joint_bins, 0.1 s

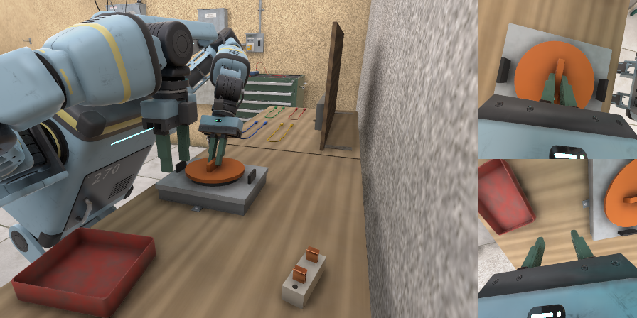R joints 150 40 -83 115 -61 102 -100, 407 -153 172, 0 0 -100, 0 100 0, 52. L joints -5 144 51 130 135 -37 152, 386 64 89, 0 -50 -87, -100 0 -1, 11. Torso joints 293. Base. Camera 702 -595 371, -33 88 -36, 94 35 0

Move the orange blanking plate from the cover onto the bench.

128 128 128 129 128 128 129 120 131 126 131 127 131 123 127 1 128 128 128 128
